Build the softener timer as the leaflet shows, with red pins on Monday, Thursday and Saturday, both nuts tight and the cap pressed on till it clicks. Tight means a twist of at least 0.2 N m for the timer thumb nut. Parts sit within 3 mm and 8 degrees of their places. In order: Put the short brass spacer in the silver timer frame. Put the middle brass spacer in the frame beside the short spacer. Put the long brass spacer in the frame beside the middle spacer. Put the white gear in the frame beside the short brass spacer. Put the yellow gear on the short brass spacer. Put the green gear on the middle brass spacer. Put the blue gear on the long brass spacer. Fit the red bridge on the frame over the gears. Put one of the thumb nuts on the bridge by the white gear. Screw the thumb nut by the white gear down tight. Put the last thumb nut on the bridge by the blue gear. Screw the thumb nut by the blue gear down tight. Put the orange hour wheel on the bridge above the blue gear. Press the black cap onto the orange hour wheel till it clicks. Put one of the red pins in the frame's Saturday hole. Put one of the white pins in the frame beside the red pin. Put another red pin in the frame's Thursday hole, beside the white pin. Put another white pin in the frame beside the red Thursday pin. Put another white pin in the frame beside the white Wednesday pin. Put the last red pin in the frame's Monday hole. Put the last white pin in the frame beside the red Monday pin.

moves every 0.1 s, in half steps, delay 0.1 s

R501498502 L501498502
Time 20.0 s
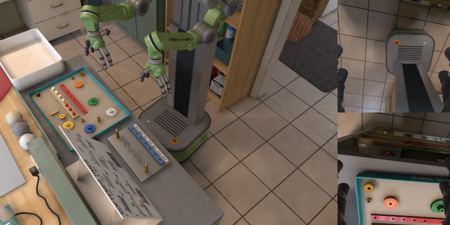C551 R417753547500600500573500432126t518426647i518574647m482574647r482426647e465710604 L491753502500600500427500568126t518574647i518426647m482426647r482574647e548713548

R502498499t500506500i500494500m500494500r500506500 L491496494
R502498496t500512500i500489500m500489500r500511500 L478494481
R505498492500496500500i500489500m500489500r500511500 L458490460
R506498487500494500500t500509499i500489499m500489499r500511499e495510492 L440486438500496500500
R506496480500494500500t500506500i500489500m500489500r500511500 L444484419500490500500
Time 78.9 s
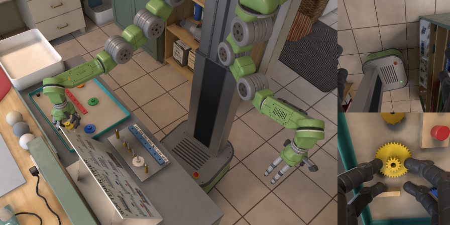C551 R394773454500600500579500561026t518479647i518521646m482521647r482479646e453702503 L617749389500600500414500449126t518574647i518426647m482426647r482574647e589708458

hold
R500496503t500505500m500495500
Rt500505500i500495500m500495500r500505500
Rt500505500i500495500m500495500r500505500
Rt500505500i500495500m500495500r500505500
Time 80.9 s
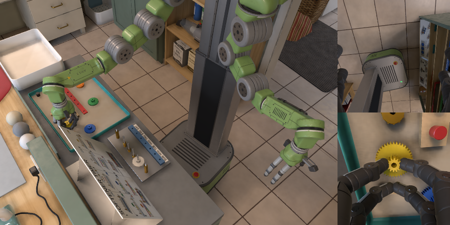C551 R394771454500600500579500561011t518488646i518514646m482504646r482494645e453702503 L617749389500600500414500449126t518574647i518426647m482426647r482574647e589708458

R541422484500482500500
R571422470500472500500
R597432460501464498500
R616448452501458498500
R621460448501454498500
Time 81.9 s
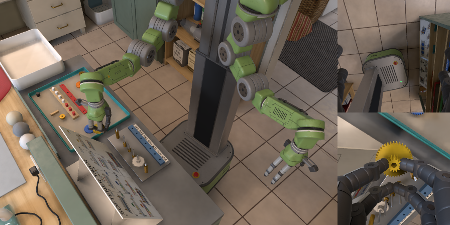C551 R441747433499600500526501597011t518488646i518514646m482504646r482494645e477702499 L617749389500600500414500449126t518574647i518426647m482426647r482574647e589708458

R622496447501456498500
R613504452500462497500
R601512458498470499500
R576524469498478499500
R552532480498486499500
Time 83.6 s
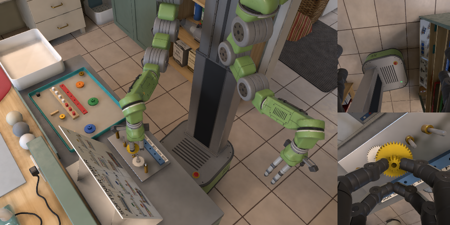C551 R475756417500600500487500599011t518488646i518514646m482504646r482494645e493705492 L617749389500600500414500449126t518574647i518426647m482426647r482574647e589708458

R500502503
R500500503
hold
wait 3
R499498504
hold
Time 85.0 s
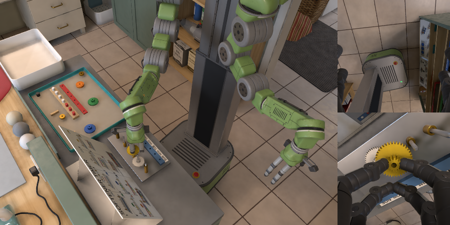C551 R475760417500600500487500599010t518488646i518514646m482504646r482494645e493707492 L617749389500600500414500449126t518574647i518426647m482426647r482574647e589708458

R499532504
R500526503
R500520503
R500516503
R500508503
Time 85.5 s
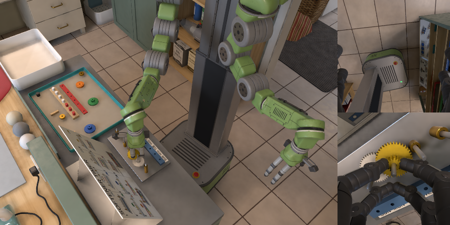C551 R475768417500600500487500599010t518487646i518514646m482504646r482494645e493710492 L617749389500600500414500449126t518574647i518426647m482426647r482574647e589708458

R500502503
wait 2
Rt500505498i500492498m500493497r500508497
R500498503t500501500i500499500m500499500r500501500
Rt500499500i500501500m500501500r500499500
R500496503t500498500i500501500m500502500r500499500
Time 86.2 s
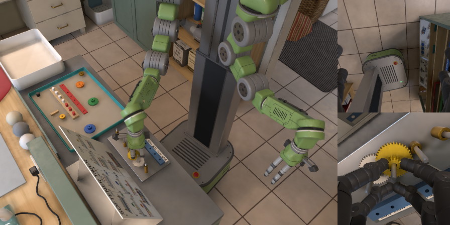C551 R474768417500600500488500599012t518487647i518515646m482505646r482493646e493710493 L617749389500600500414500449126t518574647i518426647m482426647r482574647e589708458

R499484504t500498499i500502499m500502499r500498499
R499466504t500497500i500502500m500502500r500497500
R499446502t500493500i500508500m500512500r500489500
R499436504t500494501i500506501m500513501r500489501
R490430515t500497500i500503500
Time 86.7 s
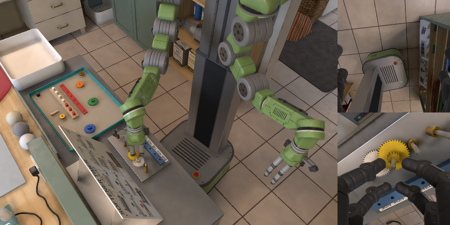C551 R474761417500600500488500599023t518481646i518520646m482512646r482486646e493708492 L617749389500600500414500449126t518574647i518426647m482426647r482574647e589708458

R479430532
R460442560i500499500m500503500r500498500
R442460585
R429480602t500499500r500499500
R424492608
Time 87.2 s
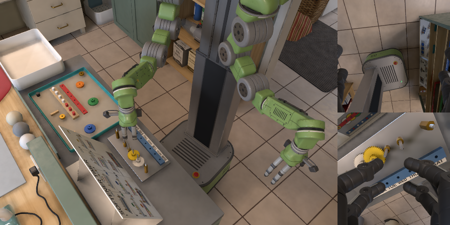C551 R465747430500600499487501599026t518480646i518521646m482521647r482480646e491705500 L617749389500600500414500449126t518574647i518426647m482426647r482574647e589708458

R421504611
R422512610
R422518610
R422522610
R422526609
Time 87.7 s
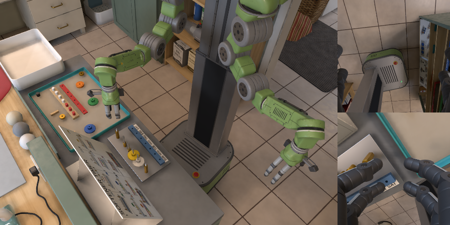C551 R446749458500600499487501599026t518479646i518521647m482521647r482479646e488707518 L617749389500600500414500449126t518574647i518426647m482426647r482574647e589708458

R424530608
R425534609
R428538606
R432542597
R441544586
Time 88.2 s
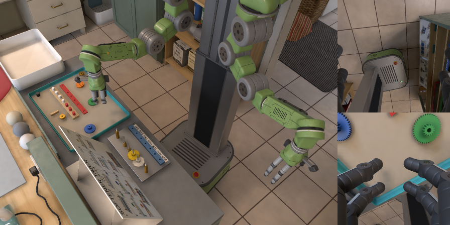C551 R427757484501600499487501599026t518479646i518521647m482521647r482479646e486711530 L617749389500600500414500449126t518574647i518426647m482426647r482574647e589708458

R456544565
R471546543
R485540522
R495530509
R500516503
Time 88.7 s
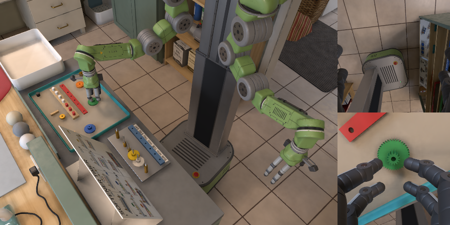C551 R418768496501600500487500599026t518479646i518521647m482521647r482479646e484715534 L617749389500600500414500449126t518574647i518426647m482426647r482574647e589708458

hold
hold
hold
R502506501
R502514501
R502516501
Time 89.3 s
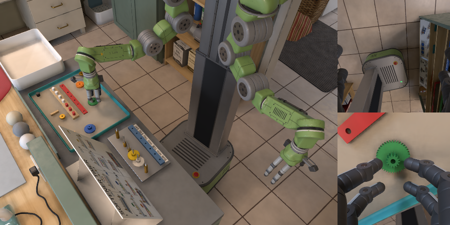C551 R418770496500600500487500599026t518479646i518521647m482521647r482479646e484717535 L617749389500600500414500449126t518574647i518426647m482426647r482574647e589708458

R502514501
hold
R500502503
hold
hold
Rt500502500i500497500m500497500r500502500
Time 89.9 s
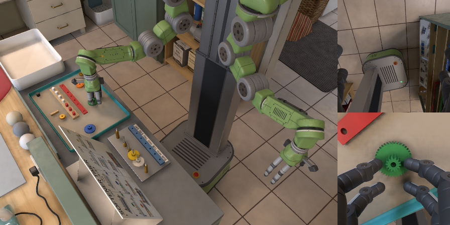C551 R418773496500600500487500599026t518479646i518521647m482521647r482479646e485718535 L617749389500600500414500449126t518574647i518426647m482426647r482574647e589708458

Rt500504500i500495500m500495500r500504500
R499500502t500504500m500495500r500504500
Rt500504500i500495500m500495500r500505500
Rt500504500i500495500m500495500r500505500
Rt500504500i500495500m500495500
Rt500504500i500495500m500495500r500505500
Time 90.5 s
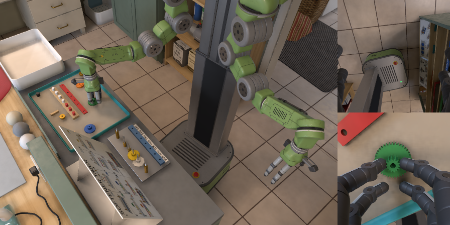C551 R418773496500600500487500599014t518485646i518515647m482514647r482486646e484718535 L617749389500600500414500449126t518574647i518426647m482426647r482574647e589708458

Rt500499500i500500499m500495500r500505500
Ri500500499m500495500r500505500
Rm500495500r500505500
Rm500495500r500505500
Rt500501500m500499500r500501500
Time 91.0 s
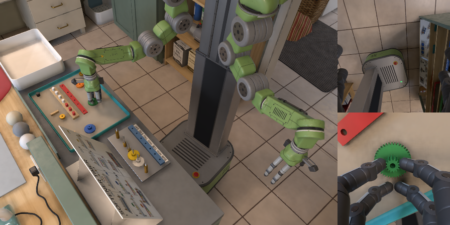C551 R418773496500600500487500599015t518484647i518514646m482507647r482492647e485718535 L617749389500600500414500449126t518574647i518426647m482426647r482574647e589708458

Rt500506498i500493498m500493497r500506497
Rt500510496i500486495m500487493r500512493
Rt500512495i500483493m500483491r500516492
hold
Rm500485492
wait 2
R510492490
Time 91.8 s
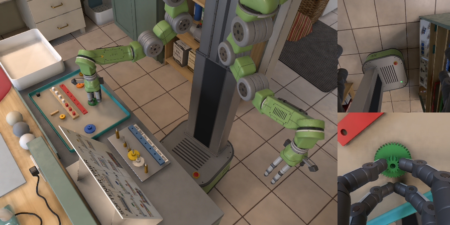C551 R418773496500600500487500599011t518486646i518512646m482505646r482494646e485718535 L617749389500600500414500449126t518574647i518426647m482426647r482574647e589708458

R521482473
R537468450
R551458430
R563450415
R568446406
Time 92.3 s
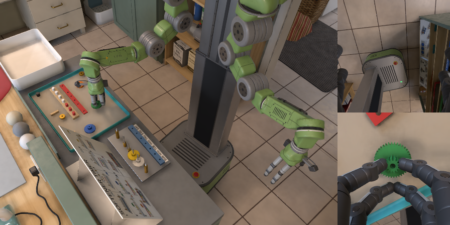C551 R427766484500600500487500599011t518486646i518512646m482505646r482494646e486716532 L617749389500600500414500449126t518574647i518426647m482426647r482574647e589708458

R570444403
R572444401
R572446401
R572448401
R573452400
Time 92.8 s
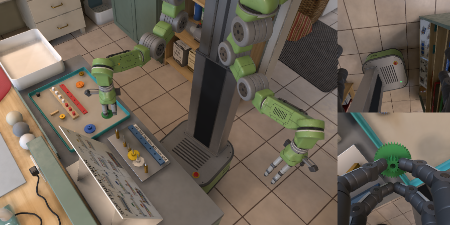C551 R445753459499600500488500599011t518486646i518512646m482505646r482494646e487710521 L617749389500600500414500449126t518574647i518426647m482426647r482574647e589708458

R573456400
R573462400
R570474403
R562494416
R548516434
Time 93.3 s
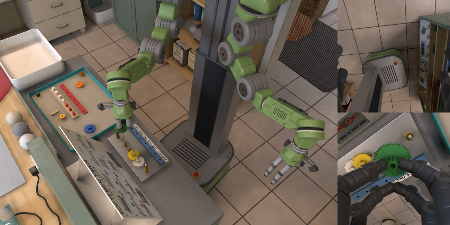C551 R463744432500600501487499599011t518486646i518512646m482505646r482494646e489702503 L617749389500600500414500449126t518574647i518426647m482426647r482574647e589708458

R530538460
R515548481
R504546498
R497532503
R497518503
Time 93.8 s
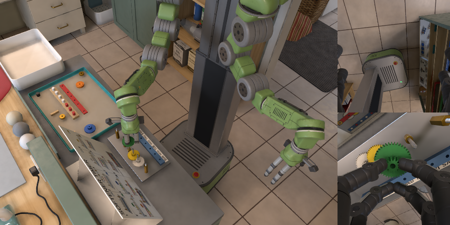C551 R469753424500600501487499599011t518486646i518512646m482505646r482494646e491706496 L617749389500600500414500449126t518574647i518426647m482426647r482574647e589708458

hold
hold
hold
R499498504
hold
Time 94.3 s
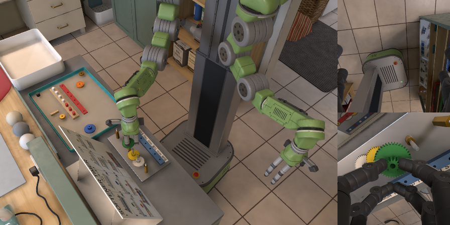C551 R469755424500600500487500599011t518486646i518512646m482505646r482494646e491707497 L617749389500600500414500449126t518574647i518426647m482426647r482574647e589708458

R498502506
R499506504
R499510504
R500508503
hold
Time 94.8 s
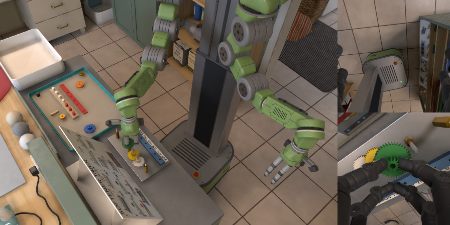C551 R469757424500600500487500599011t518486646i518512646m482505646r482494646e491708497 L617749389500600500414500449126t518574647i518426647m482426647r482574647e589708458

hold
hold
R500514503
R500528503
R500536503
R500532503
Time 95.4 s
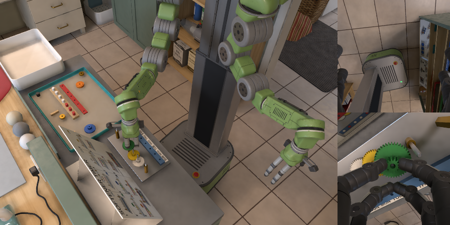C551 R469761424500600500487500599011t518486646i518512646m482505646r482494646e491709497 L617749389500600500414500449126t518574647i518426647m482426647r482574647e589708458

R500528503
R500520503
R500510503
hold
R499500504
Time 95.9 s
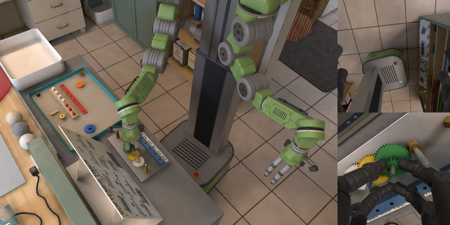C551 R469766424500600500487500599010t518486646i518512646m482505646r482494646e491712498 L617749389500600500414500449126t518574647i518426647m482426647r482574647e589708458

hold
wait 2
R500498503t500505499i500492497m500492497r500507497
Rt500499500i500499500m500499500r500501500
Ri500501500m500501500r500499500
R500496503t500499500i500502500m500502500r500498500
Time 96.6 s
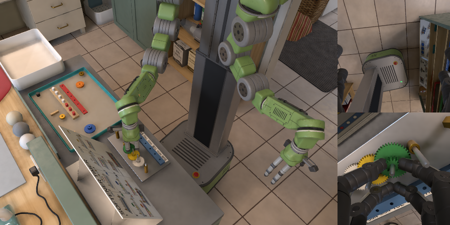C551 R469766424500600500487500599012t518485646i518513646m482506646r482494646e491712498 L617749389500600500414500449126t518574647i518426647m482426647r482574647e589708458

R500480503t500498499i500502499m500502499r500498499
R500462503t500497500i500503500m500502500r500498500
R499444502t500493500i500507500m500511500r500489500
R497436503t500495501i500506501m500513501r500488501
R491438508t500498500m500511500
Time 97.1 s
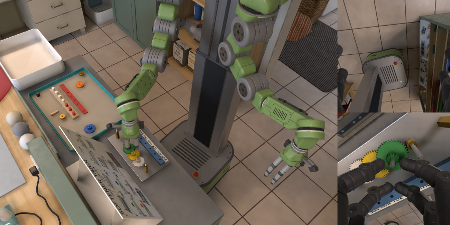C551 R469760424500600500487500599020t518481646i518517646m482510646r482490646e491710498 L617749389500600500414500449126t518574647i518426647m482426647r482574647e589708458

R482448516t500501500
R454466532502498501500
R424484550502496501500
R402504565500494500500
R391518574500494500500
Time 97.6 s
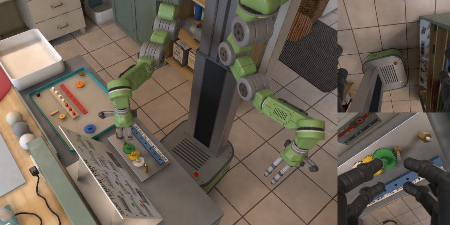C551 R463749428499600500487500599026t518479646i518521647m482520646r482480647e488705500 L617749389500600500414500449126t518574647i518426647m482426647r482574647e589708458

R389528575500494500500
R390536573500494500500
R396542568502494501500
R409546563502494501500
R430552549
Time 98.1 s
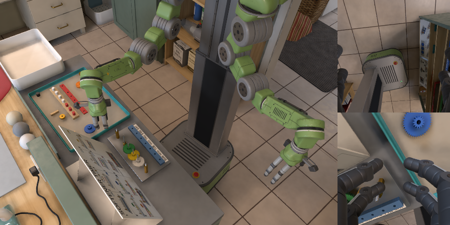C551 R432757448500600500481500598026t518479646i518521647m482521646r482480647e478708509 L617749389500600500414500449126t518574647i518426647m482426647r482574647e589708458

R452554534
R476544517
R492532507
R502518501499498502500
hold
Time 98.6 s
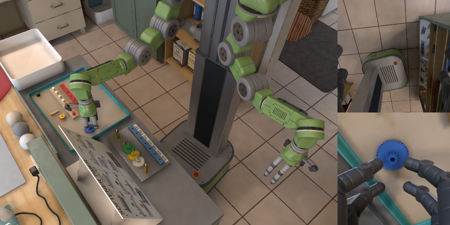C551 R421769455500600500479500598026t518479646i518521647m482521646r482480647e473712512 L617749389500600500414500449126t518574647i518426647m482426647r482574647e589708458

hold
hold
R500506503
R500514503
R500518503
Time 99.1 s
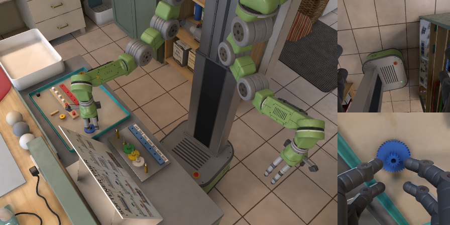C551 R421770455500600500478500598026t518479646i518521647m482521646r482480647e474712512 L617749389500600500414500449126t518574647i518426647m482426647r482574647e589708458

R500516503
hold
hold
hold
Rt500504500i500495500m500496500r500505500
R499500502
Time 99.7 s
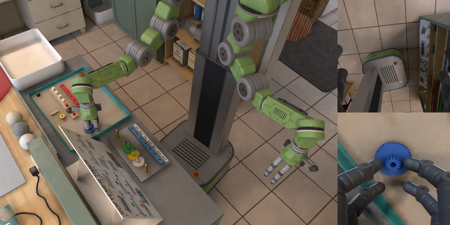C551 R421773455500600500478500598026t518479646i518521647m482521646r482480647e474714512 L617749389500600500414500449126t518574647i518426647m482426647r482574647e589708458

Rt500504500i500495500m500496500r500505500
Rt500504500i500495500m500496500r500505500
Rt500504500i500495500m500496500r500505500
Rt500504500i500495500m500496500r500505500
Rt500499500i500499500m500496500r500505500
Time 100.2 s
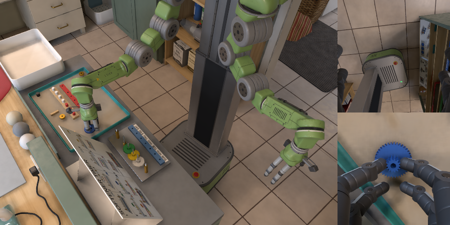C551 R421773455500600500478500598014t518485647i518515647m482515646r482486647e474713512 L617749389500600500414500449126t518574647i518426647m482426647r482574647e589708458

Rt500499500i500500499m500496500r500505500
Rm500496500r500505500
Rm500496500r500505500
Rm500496500r500504500
Rm500495500
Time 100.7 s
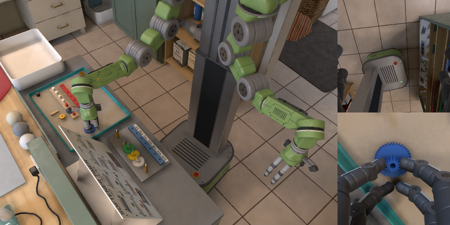C551 R421773455500600500478500598015t518484647i518515647m482510646r482493647e474713512 L617749389500600500414500449126t518574647i518426647m482426647r482574647e589708458

Rm500495500
Rt500505498i500493498m500494497r500507497
Rt500510496i500487495m500488494r500514493
Rt500513495i500483493m500484491r500519490
hold
Ri500484493
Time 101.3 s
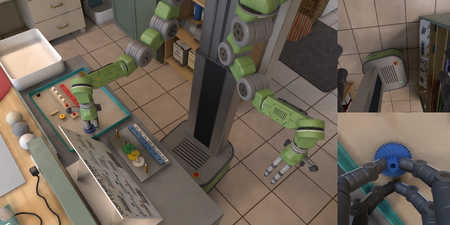C551 R421773455500600500478500598011t518486646i518513646m482507646r482495647e474713512 L617749389500600500414500449126t518574647i518426647m482426647r482574647e589708458

Rt500510496
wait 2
R500478503
R504454501
R520428491500502500500
R543412478500504500500
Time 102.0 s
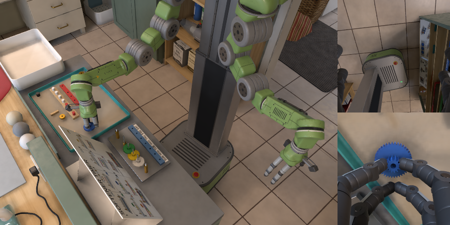C551 R422767455500600500479500598010t518487646i518513646m482506646r482496647e474712512 L617749389500600500414500449126t518574647i518426647m482426647r482574647e589708458

R573410461500506500500
R595422448501506498500
R613438439501506498500
R617450437501508498500
R610468440
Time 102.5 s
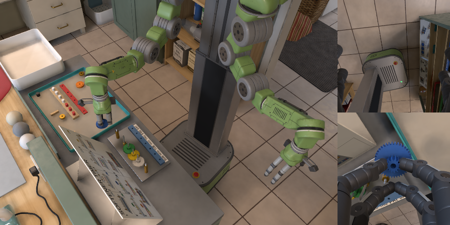C551 R443748442499600500483500599010t518487646i518513646m482506646r482496647e481705508 L617749389500600500414500449126t518574647i518426647m482426647r482574647e589708458

R597482447501506498500
R575502460
R553518473498502499500
R527528488
R511528499
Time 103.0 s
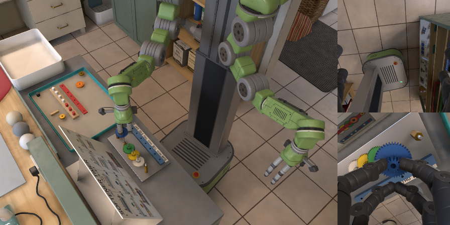C551 R463748431499600500487500599010t518487646i518513646m482506646r482496647e489704501 L617749389500600500414500449126t518574647i518426647m482426647r482574647e589708458

R500516503
R499506504
hold
hold
hold
R500500503
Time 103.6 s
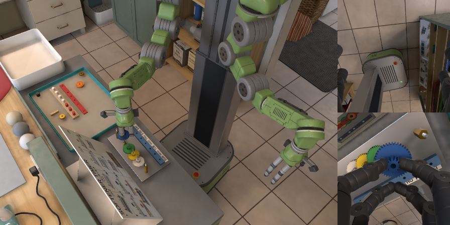C551 R464751431500600500487500599010t518487646i518513646m482506646r482496647e490707501 L617749389500600500414500449126t518574647i518426647m482426647r482574647e589708458

R500502503
R500506503
R500508503
R500508503
hold
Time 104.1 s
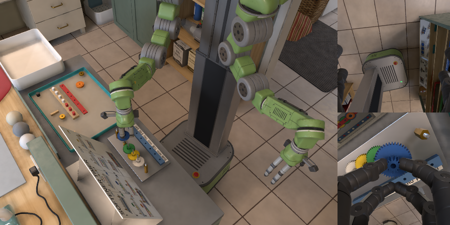C551 R464752431500600500487500599010t518487646i518513646m482506646r482496647e490708501 L617749389500600500414500449126t518574647i518426647m482426647r482574647e589708458

hold
hold
R499512504
R499526504
R500534503
